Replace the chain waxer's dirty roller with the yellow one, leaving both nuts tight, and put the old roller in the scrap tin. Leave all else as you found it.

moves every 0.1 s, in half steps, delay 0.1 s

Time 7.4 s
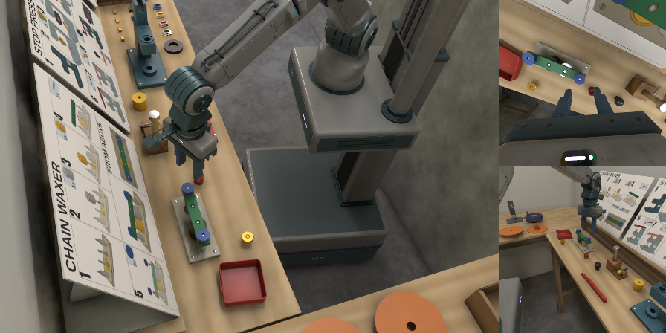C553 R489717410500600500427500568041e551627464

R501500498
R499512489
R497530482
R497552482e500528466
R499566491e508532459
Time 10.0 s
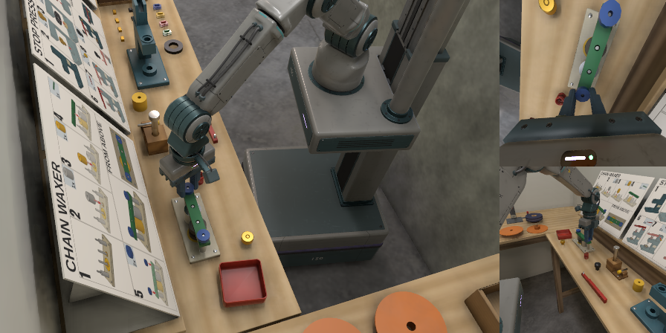C553 R488732407500600500439500421025e542633464

R501498502500384500500
R501498504500386500500
R501498504500386500500
R501498504500384500500
R501498504500384500500
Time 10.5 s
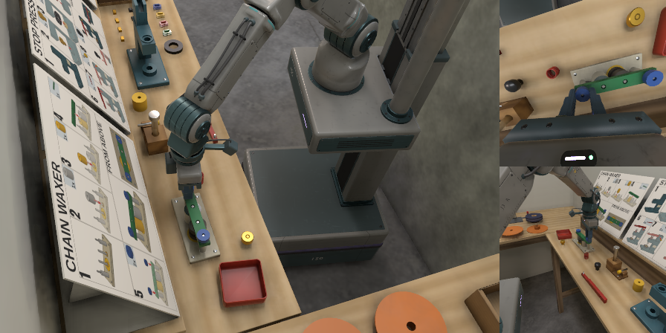C553 R488732407500600500527500404025e537633469

R500498506500386500500
R500498506500386500500
R500498506500384500500
R500498508499384502500
R498498508499386502500
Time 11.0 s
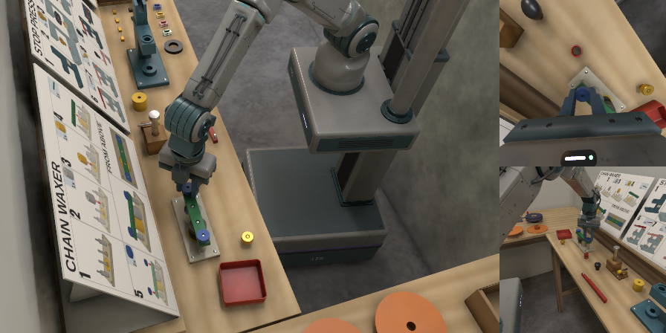C553 R489732406500600500597500474025e530635474

R498498508501386502500
R498498508501386502500
R496498507501384502500
R496498507501384502500e469516526
R496498507499386502500
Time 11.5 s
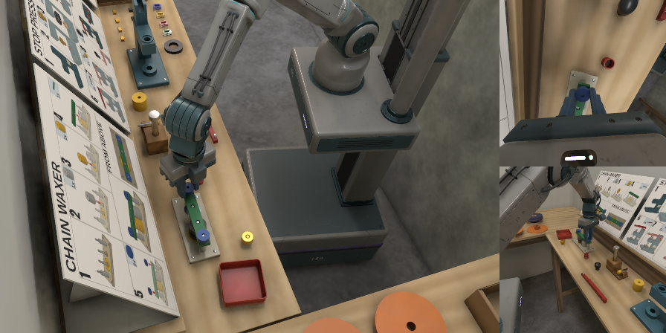C553 R489732406501600500563500577025e522639480

R496498507499386502500
R494498506499386502500
R494498506499386502500
R494498506499386502500
R494500506499384502500
